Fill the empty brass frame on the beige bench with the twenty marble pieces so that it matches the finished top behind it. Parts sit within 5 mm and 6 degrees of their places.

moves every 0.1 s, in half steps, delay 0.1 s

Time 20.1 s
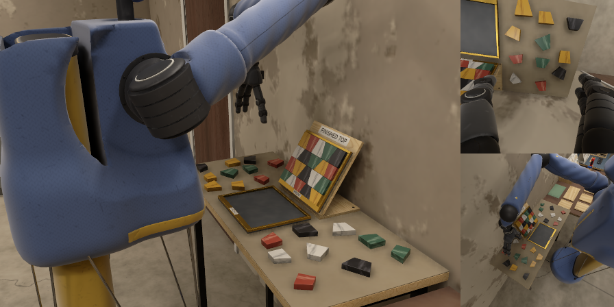C519 R516605671499600500458500591152t500408677i515590678m485590678e556494572

R498498498
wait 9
R498494500
R498484500e500490500
R498472498e502478500
R498462498e502466500
R498454498e500460500
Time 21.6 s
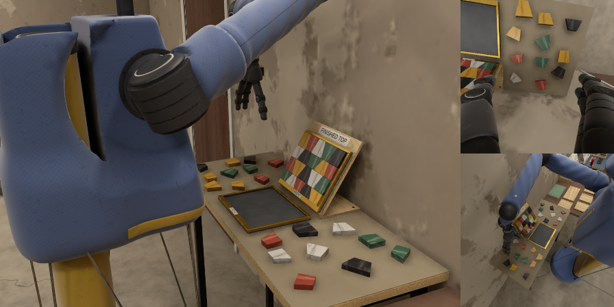C519 R516600671499600500458500591152t500408677i515590678m485590678e556489572

R498446500e500458500
R498446500e500458500
R498456498e502460500
R498456498e502460500
R498454498e502460500
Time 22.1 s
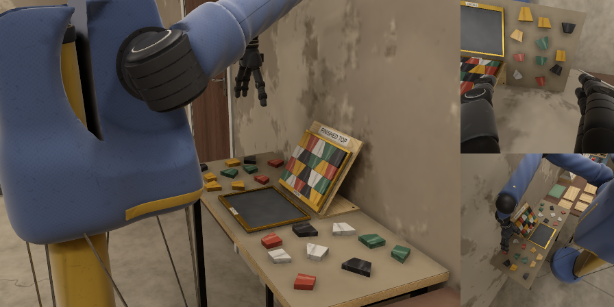C519 R516587671499600500458500591152t500408677i515590678m485590678e556477571

R498454498e500460500
R498458498e500464500
R498460500e502466500
R498460500e502464502
R498456498e502460500
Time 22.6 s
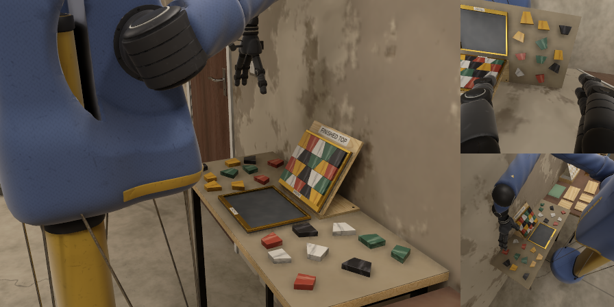C519 R516576671499600500458500591152t500408677i515590678m485590678e556466571

R498456498e502462500
R498456498e502462500
R498456498e502462502
R498454498e502460500
R498460500e502462502
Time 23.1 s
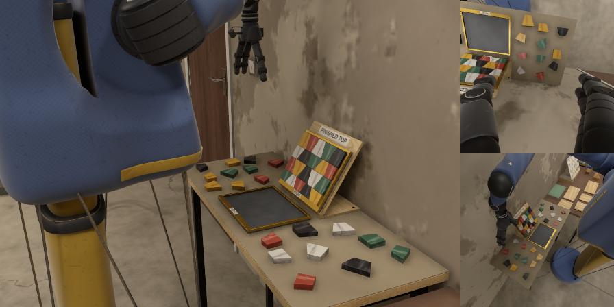C519 R517565671499600500458500591152t500408677i515590678m485590678e556455571

R498470500e502468502
R496482497e502482502
R496492497
hold
hold
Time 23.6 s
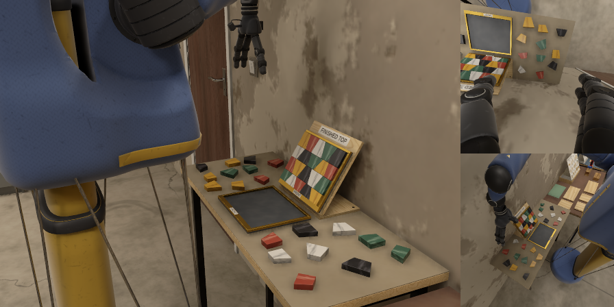C519 R516561671499600500458500591152t500408677i515590678m485590678e556450572

hold
hold
B498503503
B493511513
B485524528
B477535542
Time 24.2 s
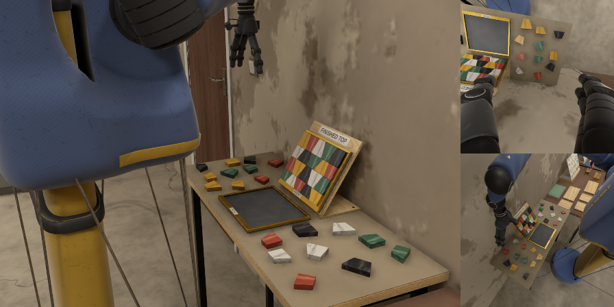C519 R507560676498600501454499589152t500408677i515590678m485590678e549450580

B471543552
B469547556
B469546555
B473540548
B480531537
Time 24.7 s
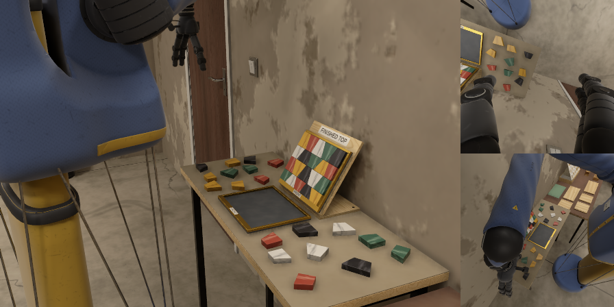C519 R449561704500600499438501579152t500408677i515590678m485590678e512450616

B488519523
hold
hold
hold
hold
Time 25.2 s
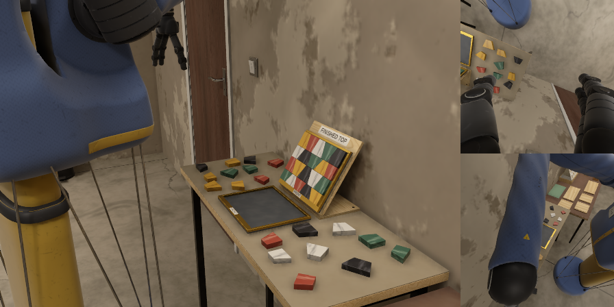C519 R440561707499600500435500576152t500408677i515590678m485590678e504450622

hold
hold
hold
hold
hold
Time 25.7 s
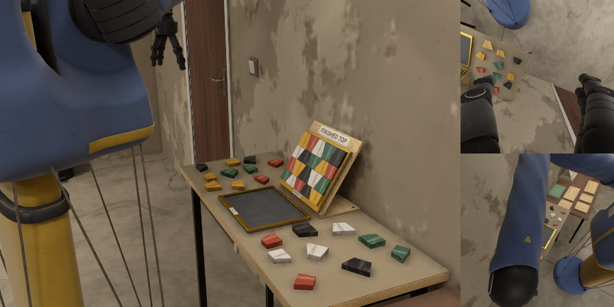C519 R438561707500600500435500576152t500408677i515590678m485590678e503450622

hold
R505500487t500503500i500497500m500497500e504486493
R513506474500502498500t500512500i500489500m500489500e510472482
R528512453500504498500i500488500m500488500e535480470
R542522433500506500500t500510499i500489499m500489499e565500462
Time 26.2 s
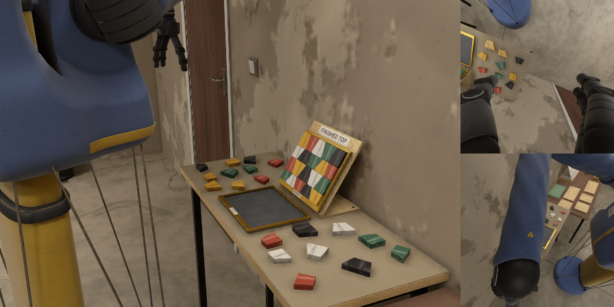C519 R442563702501600500436500577140t500418677i515581679m485581679e506446618

R560528416500508500500t500508499i500490499m500490499e590512451
R571534402500508500500t500507500i500489500m500489500e597516442
R572536396500508500500t500506500i500488500m500488500e599520436
R570534396500508500500t500506500i500489500m500489500e593520433
R568534397498508502500t500507500i500495500m500495500e588520430
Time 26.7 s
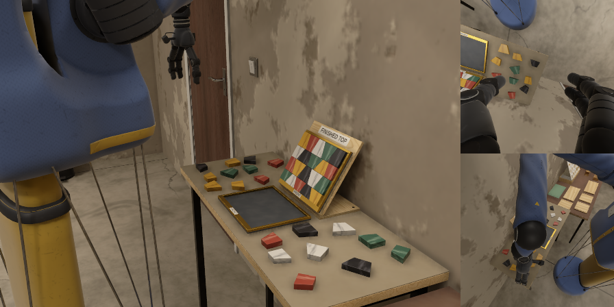C519 R460572677500600501442499582114t500428677i515564678m485564678e531449603

R567534399498508502500t500508500i500496500m500496500e582518427
R567534399498508500500t500503500i500499500m500499500
R569536400498510500500t500504501i500492500m500492500
R569536400498510500500t500501500i500499500m500499500
R567536399498508500500t500504500i500497500m500497500e566522415
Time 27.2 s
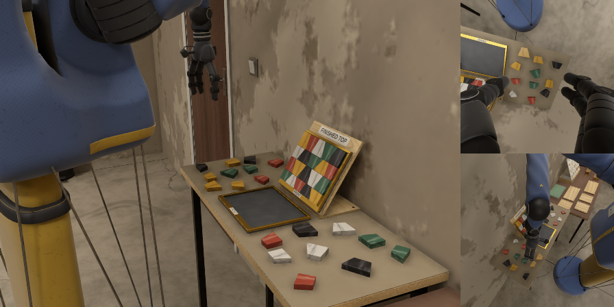C519 R479582650500600501449499586100t500435677i515558678m485558678e553455581

R567536399498508500500i500503500m500503500e561516410
R567534401498508500500i500502500m500502500
R567534399498508500500
R568536397498508500500e554528395
R567536399498508500500
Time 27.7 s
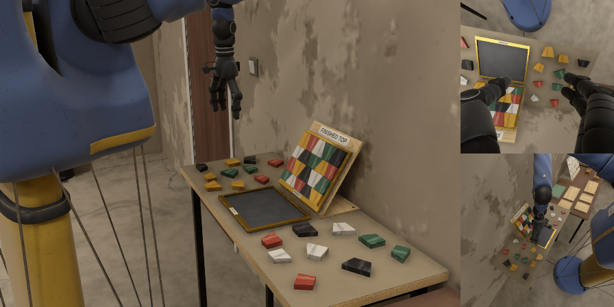C519 R498592622499600501456499590100t500438677i515560678m485560678e569461554

R567534401498510498500
R567536399498510498500e543534378
R564534403498508500500
R556528415498506500500e530548384
R544522431498506498500
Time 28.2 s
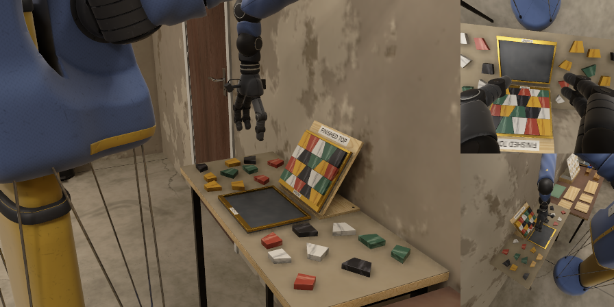C519 R516601597499600501463499593100t500438677i515560678m485560678e579470522

R529514455
R515508476498502498500
R504502491498502500500
R498500498
R498498500
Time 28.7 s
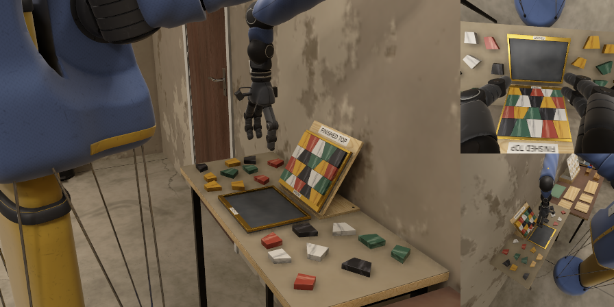C519 R521604590500600500465500594100t500438677i515560678m485560678e581474513

hold
hold
hold
hold
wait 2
R496496501
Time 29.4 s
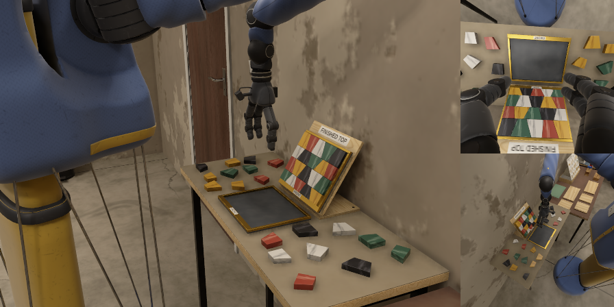C519 R521604590500600500465500594100t500438677i515560678m485560678e581474513

R494496501
R494496501
hold
hold
R494504511502504500500t500507500i500493500m500493500
R489514524502510500500t500512500i500488500m500488500
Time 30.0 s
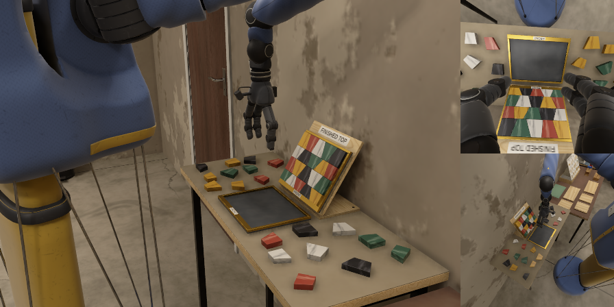C519 R520604590500600500465500594100t500438677i515560678m485560678e581474514

R480528547500518500500i500488500m500488500
R474540570500524500500t500508500i500488495m500488495e495530585
R465554591500532498500t500506498i500488488m500488488e493540605
R463562603502538498500t500510490i500487483m500487483e485552613
R460566606502540500500t500511485i500496493m500496493e479560612
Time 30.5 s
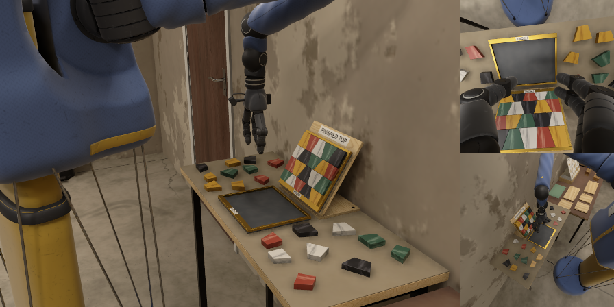C519 R514615607500600500487500599066t500452676i515540670m485540670e579483539

R458566606502542500500t500510485i500497493m500497493e474566607
R459566604502542498500t500509496i500497499m500497499e469570604
R460566606502542498500t500497503i500498496m500498496e463568601
R462566609502540498500t500498500e461568594
R460566608502540498500t500499495e456572589
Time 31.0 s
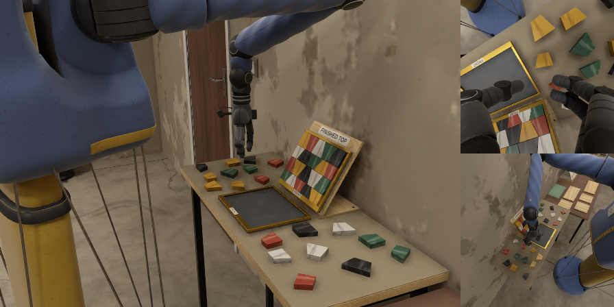C519 R504633636500600499525501597049t500463665i515534661m485534661e569500569

R460566608504540499500t500506497i500496498m500496498e450576584
R463564605504540499500t500511498i500491497m500491497e450570576
R468548589502536498500t500500499i500501500m500501500e455556562
R474526570502528498500e464538546
R480512549504518499500e476522530
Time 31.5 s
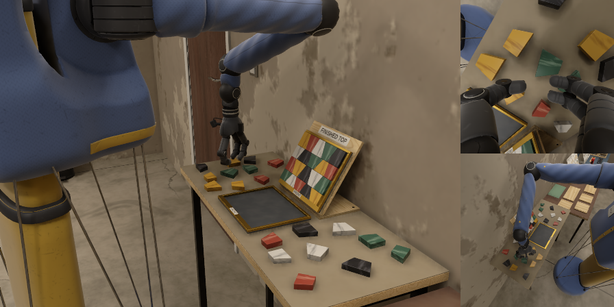C519 R495649662500600499556501583040t500469660i515531659m485531659e556515589

R486514528502510498500
R495512513
R499512506502502500500
R498510502
R496508499
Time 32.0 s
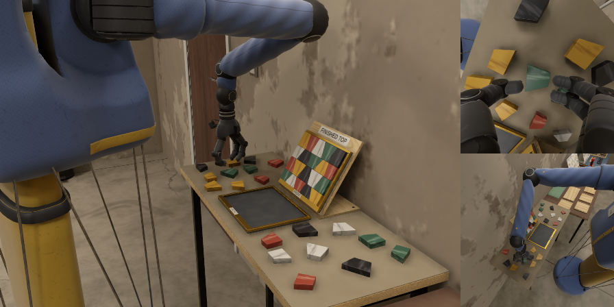C519 R493653668500600500562500578048t500464659i515535660m485535660e554519592

hold
hold
R498498500
hold
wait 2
R498498500
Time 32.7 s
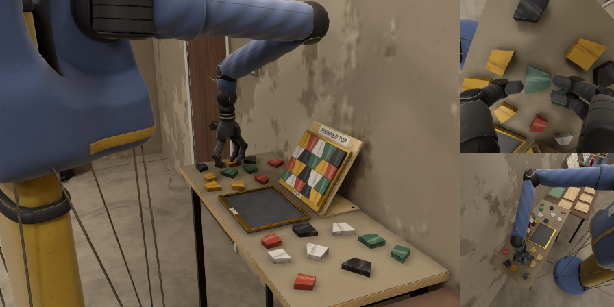C519 R493654668500600501562500578048t500464659i515535660m485535660e554519592

hold
hold
R498498500
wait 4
R500512500500504500500
R502528500
R502532500500504500500
R500526502t500503500i500495500m500496500
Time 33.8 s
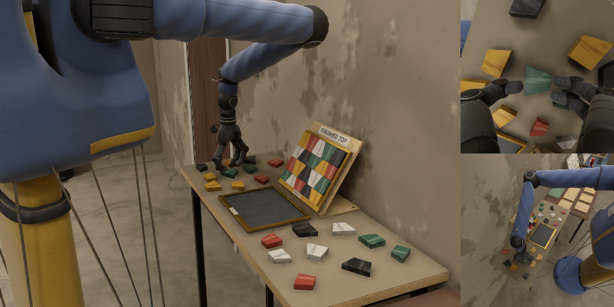C519 R494659668499600500564500577048t500464659i515535660m485535660e553523591

R496518501t500504500m500495500
R496510501500500498500i500495500m500495500
Rt500498500i500499500m500500501
Rt500503499i500496499m500497499
Rt500508496i500493497m500493497
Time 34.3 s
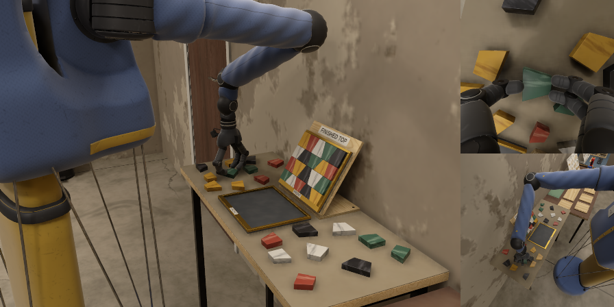C519 R494661668500600501565499576045t500465659i515532660m485532660e553525592

Rt500507498i500495498m500495498
Rt500507497i500494498m500494498
Rt500508497
Ri500493498
R498496500t500509497m500493498e497494505
R498490500
R498480500
R498470498t500510496i500492497m500492497
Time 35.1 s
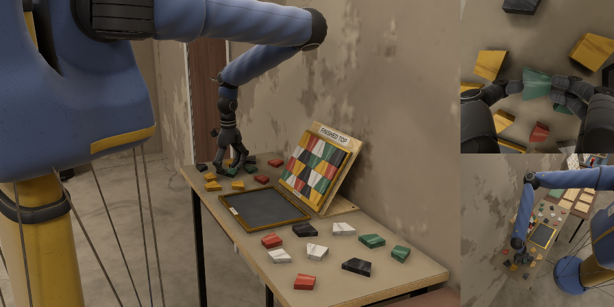C519 R494660668500600501564499576045t500465659i515532660m485532660e553523592

R500460490500492500500
R507456477500480500500t500511495i500491497m500491496
R519462457498460500500e528454471
R529472437498444500500e535450460
R537482418498428500500t500512495i500490497m500490497e542452445
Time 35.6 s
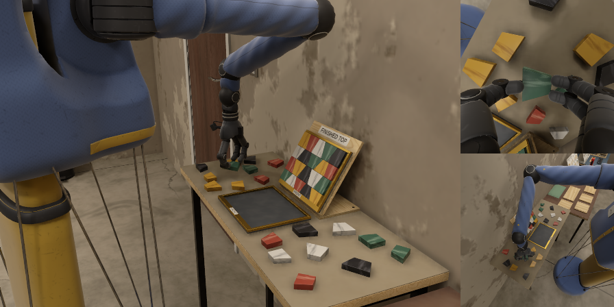C519 R498651659500600501541499591045t500465659i515532660m485532660e559513586

R544490403498416500500e549456428
R545496397498410502500e548456424
R546496395498408502500e543458427
R545496397498408500500e539460426
R545498397498410500500e536462424
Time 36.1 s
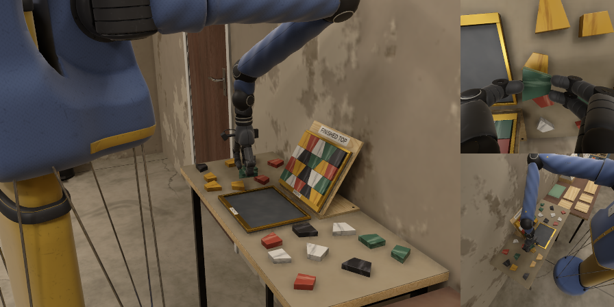C519 R510650632500600501461499592045t500465659i515532660m485532660e570501566

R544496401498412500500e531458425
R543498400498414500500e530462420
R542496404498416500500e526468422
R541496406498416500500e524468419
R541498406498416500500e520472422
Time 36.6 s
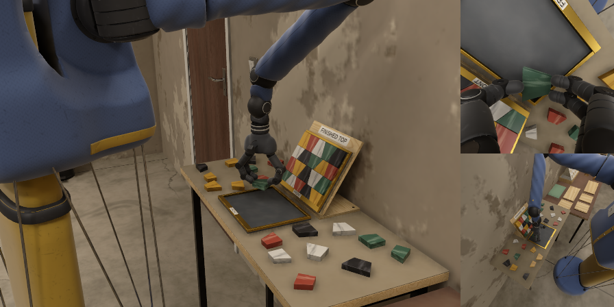C519 R523650606500600501407500536045t500465659i515532660m485532660e578491546

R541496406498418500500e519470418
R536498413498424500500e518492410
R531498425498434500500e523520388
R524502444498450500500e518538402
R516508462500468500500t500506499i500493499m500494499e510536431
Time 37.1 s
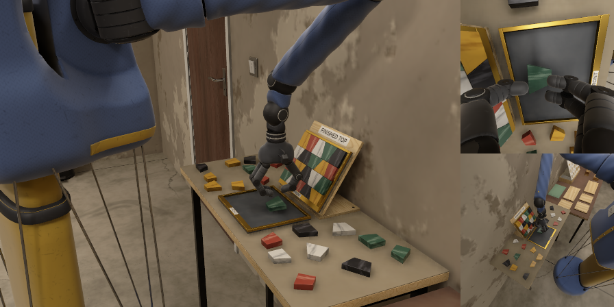C519 R532650585500600501404500473025t500476655i515523657m485523657e583491521

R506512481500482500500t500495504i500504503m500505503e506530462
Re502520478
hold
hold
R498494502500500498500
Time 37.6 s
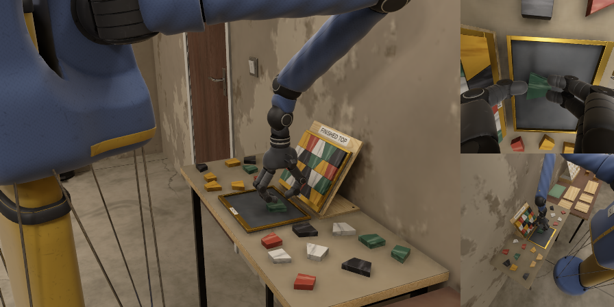C519 R533652582500600501406500466033t500471658i515527660m485527660e583495516

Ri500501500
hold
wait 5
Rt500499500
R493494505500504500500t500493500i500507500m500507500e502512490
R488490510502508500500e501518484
